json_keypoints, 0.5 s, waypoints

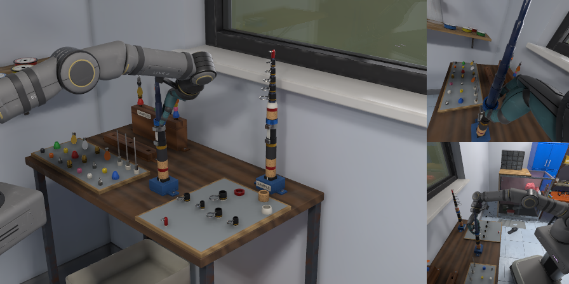R 593 -139 206, -23 41 -88, 87 49 0, 15, tips 13 19 105, 13 56 105, 5 36 62. Base. Camera -677 -905 748, 83 41 -38, 43 -90 -2
{"arm": {"points": [620.9, -187.7, 312.2, 578.1, -147.2, 206.3, 608.3, -130.2, 206.2], "thumb": [12.7, 19.1, 104.5], "index": [12.7, 56.3, 105.3], "middle": [5.4, 36.4, 61.8]}, "base": [0.0, 0.0, 0.000]}

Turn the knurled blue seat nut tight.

{"arm": {"points": [573.3, -191.4, 312.9, 582.9, -134.9, 207.0, 602.2, -141.8, 207.0], "thumb": [14.1, 33.6, 101.4], "index": [14.5, 42.4, 101.3], "middle": [5.4, 36.5, 56.1]}, "base": [-0.1, 0.1, 0.000]}
